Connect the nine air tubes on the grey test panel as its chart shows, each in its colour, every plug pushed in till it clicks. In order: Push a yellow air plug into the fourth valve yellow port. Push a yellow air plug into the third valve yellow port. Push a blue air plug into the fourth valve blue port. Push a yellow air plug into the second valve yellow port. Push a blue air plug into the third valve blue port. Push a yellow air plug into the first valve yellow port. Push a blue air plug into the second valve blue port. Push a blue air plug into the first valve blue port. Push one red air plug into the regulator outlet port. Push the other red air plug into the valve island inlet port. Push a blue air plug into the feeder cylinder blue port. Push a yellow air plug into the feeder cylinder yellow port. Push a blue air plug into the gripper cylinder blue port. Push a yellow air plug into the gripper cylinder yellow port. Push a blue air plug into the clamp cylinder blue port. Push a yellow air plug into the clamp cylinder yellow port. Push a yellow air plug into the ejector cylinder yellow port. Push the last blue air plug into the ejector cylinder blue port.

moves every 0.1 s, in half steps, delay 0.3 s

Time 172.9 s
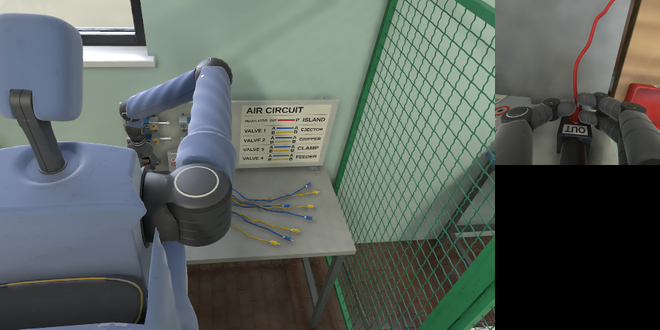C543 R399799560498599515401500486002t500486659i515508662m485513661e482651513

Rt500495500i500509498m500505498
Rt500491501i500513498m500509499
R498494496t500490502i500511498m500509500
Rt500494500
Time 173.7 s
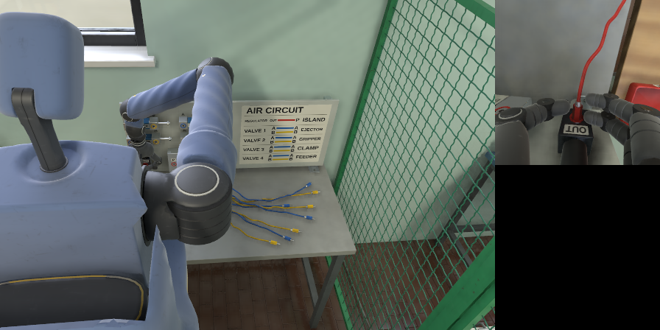C543 R399799560498599515401500486023t500477660i515522660m485522660e483651513

R502468478
R505458465500502500500
R511458454500508500500
R524470442500518500500e530482500
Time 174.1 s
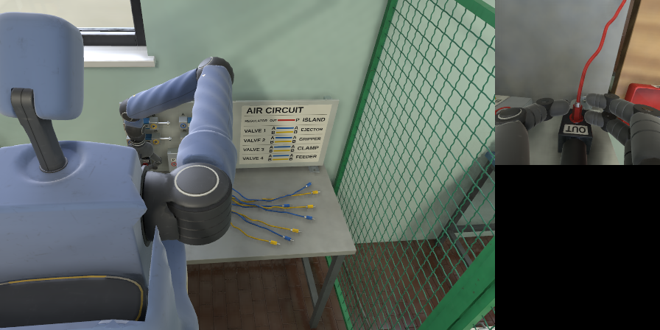C543 R399797559498599515401500486023t500476659i515522660m485522660e484650513

R536488431499526498500
R542502424497532499500
R545508421497536499500
R546516422497536499500e537524495
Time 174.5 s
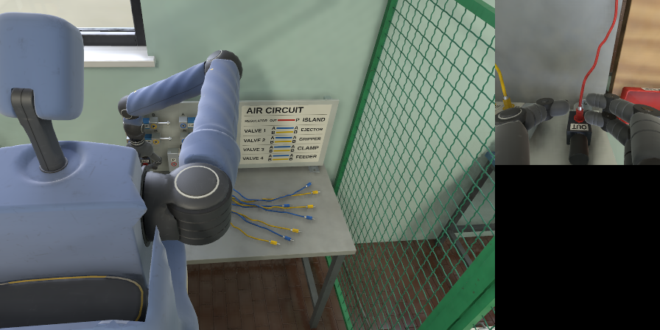C543 R403789550499599516400500494023t500476659i515522660m485522660e491644513

R544522423500534500500e533522495
R544526423499536498500e533528495
R546526422497536499500e534536492
R544526423497536499500e534534492
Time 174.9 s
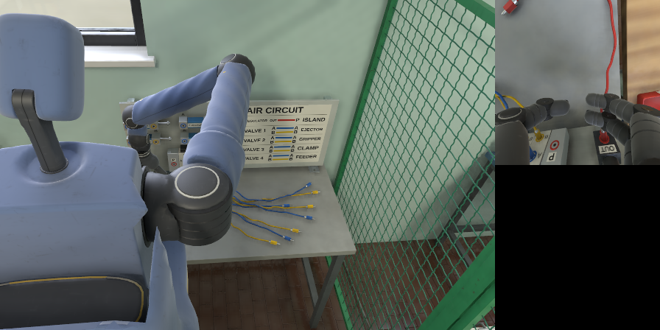C543 R413791533503599515402500520023t500476659i515522660m485522660e501647512

R544526423499536498500e534534492
R544528423500536500500e535538490
R546528422500536500500e532536489
R546526422497536499500
